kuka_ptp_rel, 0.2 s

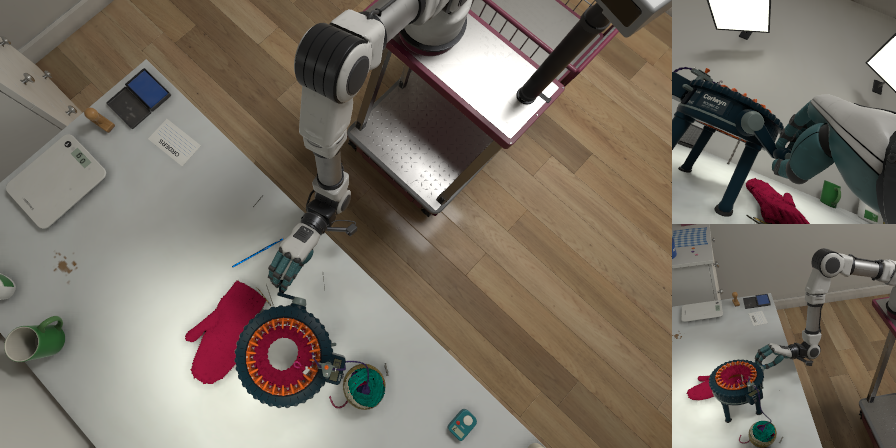R joints -5 63 12 106 -4 -90 -3, 987 102 101, 86 27 -43, 45 -1 89, 14, tips 15 34 124, 21 63 125, 4 63 125, -12 59 122. Camera 937 217 1047, -13 -13 -98, -70 71 0

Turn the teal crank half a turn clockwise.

PTP_REL {A1 1.92, A2 0.46, A3 3.14, A4 0.17, A5 0.86, A6 2.14, A7 5.30}
GRIP(0.0)
SET_index({index_x -0.2, index_y -1.0, index_z 0.1})
SET_middle({middle_x 0.4, middle_y -1.0, middle_z 0.1})
SET_ring({ring_x 0.0, ring_y -0.9, ring_z 0.0})
